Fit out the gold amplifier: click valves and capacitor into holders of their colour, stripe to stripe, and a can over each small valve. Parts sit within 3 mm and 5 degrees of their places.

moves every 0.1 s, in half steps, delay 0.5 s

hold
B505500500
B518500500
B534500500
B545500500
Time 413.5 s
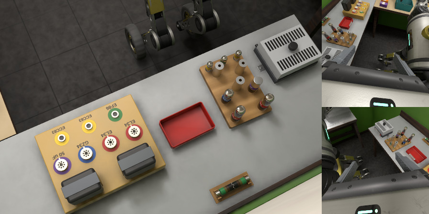C570 R498713434578563494506482402110e413727471 L593713472432559456451508587110e662740521

B545500499
B536500499
B520500500
hold
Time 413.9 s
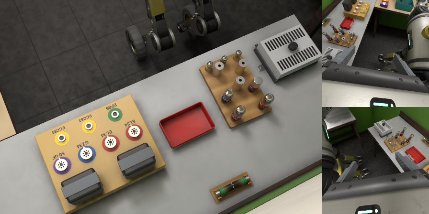C570 R499713430578563493506482402110e414727468 L594712468432559456451509587110e663740518

hold
hold
hold
hold
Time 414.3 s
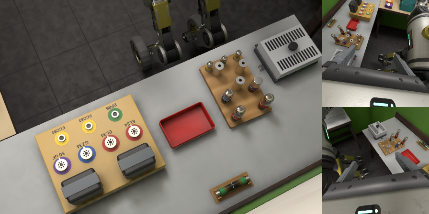C570 R507713413578563494506483402110e422727452 L602713451432559457451508587110e670740502

hold
hold
R500504498502502502500
R503510492506504504500
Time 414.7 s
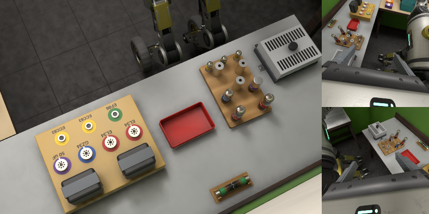C570 R506713414578563493506482402110e422727451 L601713452432559456451508587110e671740500

R507518484509506509500
R512528477513510513500e506494464
R514538471519516515500e509498454
R516548465521520519500e514496447
R521554461522526524500e518494439
R525560458522530528500
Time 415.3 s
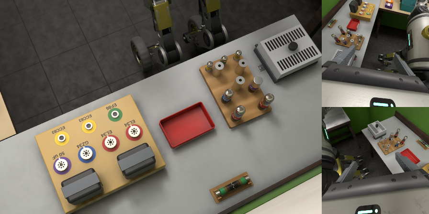C570 R507714413577564494505484401110e422727450 L601713452432559456451508587110e671740501

R527566456520534529500
R531568454516538531500
R535570454512540531500
R541568455508544529500e555498419
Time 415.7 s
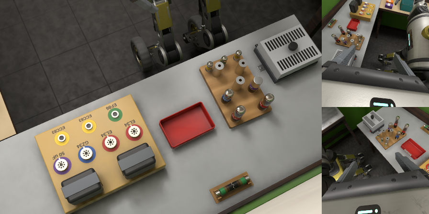C570 R510722407568573495495497400110e424726441 L601713451432559456451508587110e671740500

R545566457502546526500e559496424
R549560459494548524500
R553556463489548517500
R556550470483546511500
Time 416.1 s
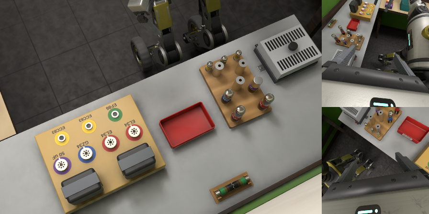C570 R516736397549587492470508405110e431725425 L601713451432559456451508587110e671740500

R560544476480544507500
R565536482476540500500
R567530488474536492500
R565524494475532486500
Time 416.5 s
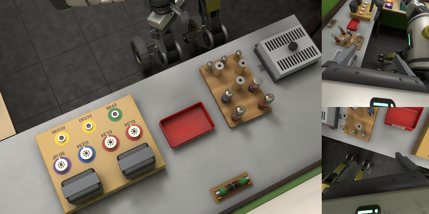C570 R525750388526595481440501420110e444724408 L601713451432559456451508587110e671740501

R562518500477526484500
R558512506479522483500
R553508510481518481500
R545506511485514481500
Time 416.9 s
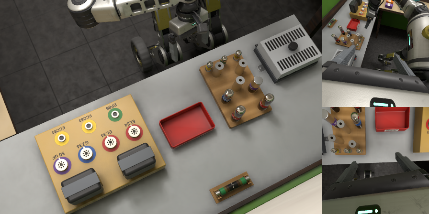C570 R538760383512592462418488444110e462726396 L602713451432559456451508587110e671740501

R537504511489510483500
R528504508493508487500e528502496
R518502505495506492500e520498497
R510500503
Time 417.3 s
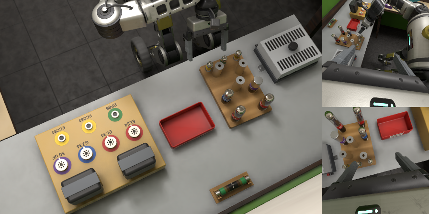C570 R552764383512582445407489465110e478729390 L602713451432559456451508587110e671740501

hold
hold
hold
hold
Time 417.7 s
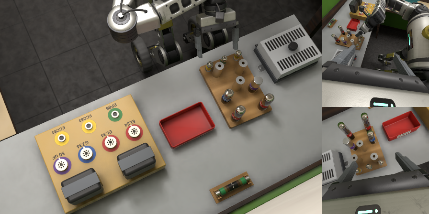C570 R560765385516576436404498473110e487731388 L602713451432559456451508587110e671740501

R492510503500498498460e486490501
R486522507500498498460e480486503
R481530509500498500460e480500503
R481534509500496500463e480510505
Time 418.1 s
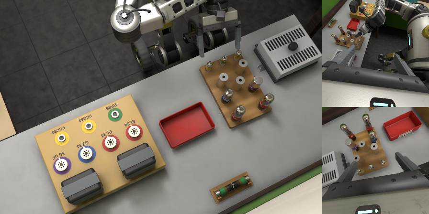C570 R561765386517574435403500475110e488731388 L602713451432559456451508587110e671740501

R479538509
R482536505500498500500
R493544484
R506552464
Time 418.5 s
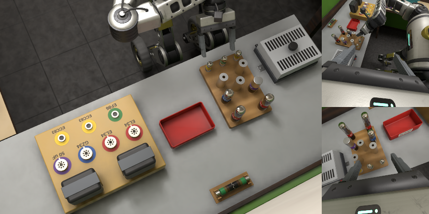C570 R560767386518574435403500474070e486729388 L602713451432559456451508587110e671740500

R508554464
R505550478
R503534490
R502514496
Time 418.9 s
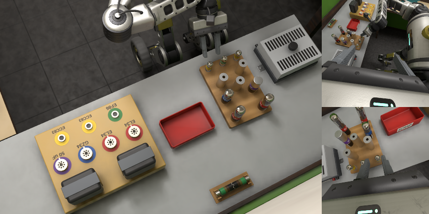C570 R556775388519574436404500472033e482732389 L601713451432559456451508587110e671740501

R502504500
hold
hold
R500498500500500500466
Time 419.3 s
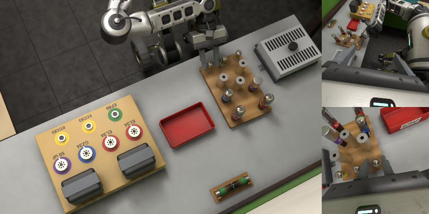C570 R557786381519574436404500472033e480738390 L602713451432559456451508587110e671740501

hold
hold
hold
R498496500
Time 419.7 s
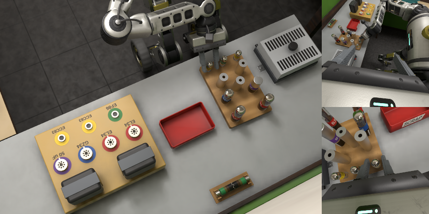C570 R557788381519574436404500472033e480739390 L602713451432559456451508587110e671740501

R492476497
R483454491
R456448475e441460512
R428454461
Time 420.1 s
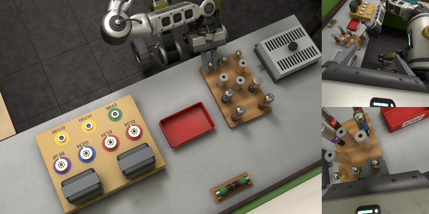C570 R557788381519574436404500472019e480739390 L602713451432559456451508587110e671740501

R413462452500498500500
R407468448
R403474445
R403476447
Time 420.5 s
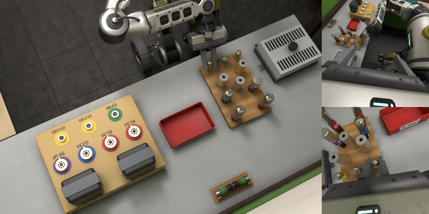C570 R556783380519574436404500472019e477736391 L602713451432559456451508587110e671740501

R403480447
R403480445500498500500
R401482445
R401484445
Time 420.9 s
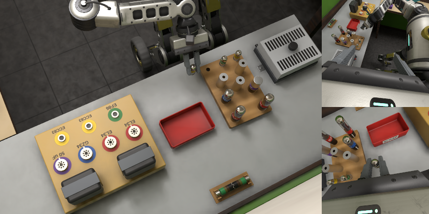C570 R538775370520574436404500471019e456730400 L601713451432559456451508587110e671740500

R401488447498498502500
R401488445
R401490445
R401492445500498500500
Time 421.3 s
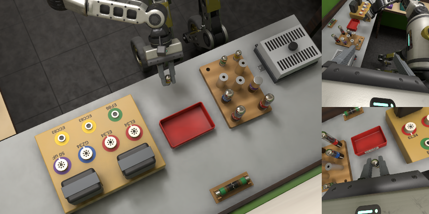C570 R518770359520574436405500470019e438729416 L602713451432559456451508587110e671740500

R401494447
R401498447
R401500445
R401502445500498502500
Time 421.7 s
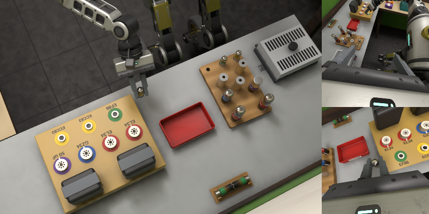C570 R496767347521574436405500469019e430728428 L601713451432559456451508587110e671740500

R403502445
R403504447
R409506450
R417510454e518498463
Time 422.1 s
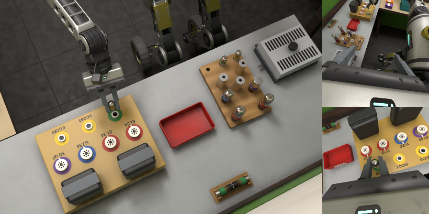C570 R475765335522574436405500468019e427728432 L601713451432559456451508587110e671740500

R436516466e518498467
R453520477e516498475
R475514486
hold
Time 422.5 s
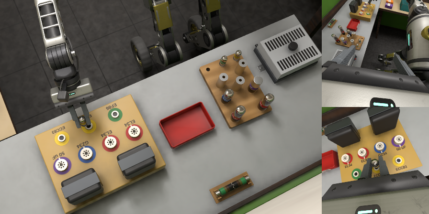C570 R454766323522574437406500467019e429728429 L602713451432559456451508587110e671740500

R500500500
hold
hold
R500500500500498500500
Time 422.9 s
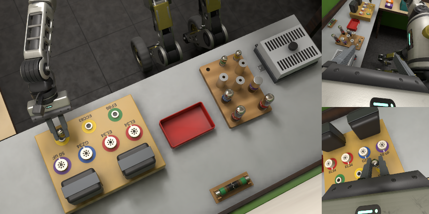C570 R440769315522574437406500467019e433728422 L601713451432559456451508587110e671740501

R498506504
R495516510
R495524512500500498500
R498526506
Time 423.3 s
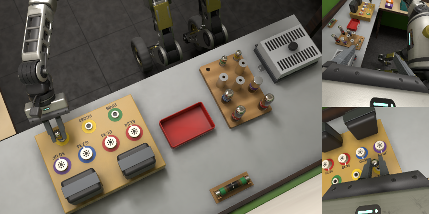C570 R439770314522574436405500467019e434728421 L601713451432559456451508587110e671740501

R500522502
R500516500
R500518500
R500528502
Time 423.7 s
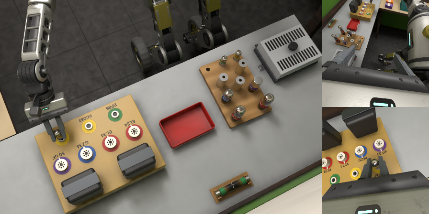C570 R439772316522574437406500467019e433728422 L602713451432559456451508587110e671740501

R500538502
R500548502
R500548502
R500550502
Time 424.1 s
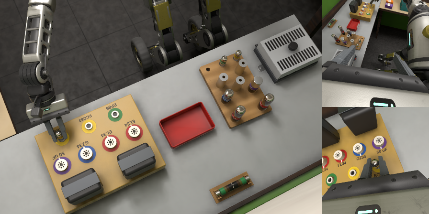C570 R439776316523573436406500466019e433729423 L602713452432559456451508587110e671740501

R500542502
R500528502
R500514502
R500504502
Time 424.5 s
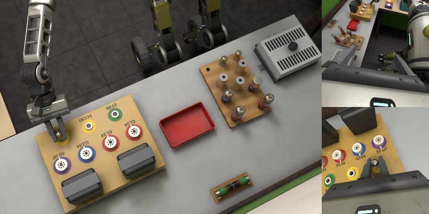C570 R439777316523572434406500467019e433729423 L602713452432559456451509587110e671740501

R500500502
R500498502
hold
hold
